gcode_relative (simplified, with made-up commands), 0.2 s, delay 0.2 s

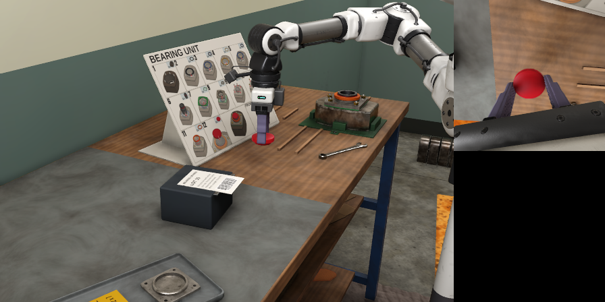R 598 262 944, 0 0 -100, 78 -62 0, 51. Base. Camera -357 868 1360, 82 -43 -38, -47 -88 0

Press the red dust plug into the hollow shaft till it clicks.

G91 G1 X19.0 Y-41.7 Z12.6 A0.0 B0.0 C-2.4 S41.5
